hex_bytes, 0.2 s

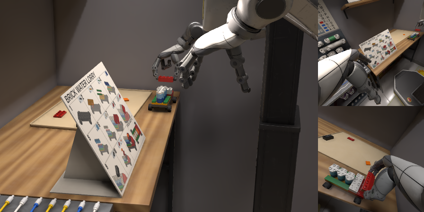R 39 466 1916, -4 98 -21, -98 0 19, 57, tips 12 13 134, 26 86 135, 7 87 135, -11 46 60. L 128 233 929, 15 94 30, 90 0 -44, 104, tips 9 10 133, 25 -112 135, 6 -113 135, -11 -113 131. Base. Camera 578, 1 30 95, 100 -2 0

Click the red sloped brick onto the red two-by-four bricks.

7F97FB812800800800969800800800800800800800800800800800800800800800800800800000800800800800800800800800800800800800800800800
